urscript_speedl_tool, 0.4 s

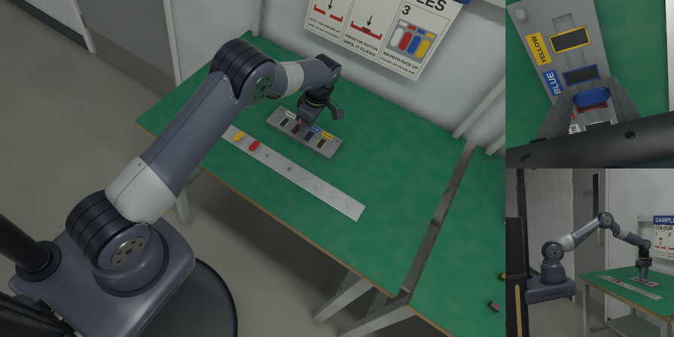R 222 803 678, 0 100 -1, -57 0 -82, 44. Base. Camera 849, 6 84 54, 100 -7 0

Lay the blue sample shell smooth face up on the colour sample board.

speedl(in_tool([0.017, -0.008, 0.008, 0.00, 0.00, 0.00]), a=5)
rq_move(160)
set_base([0.000, 0.000, 0.000])
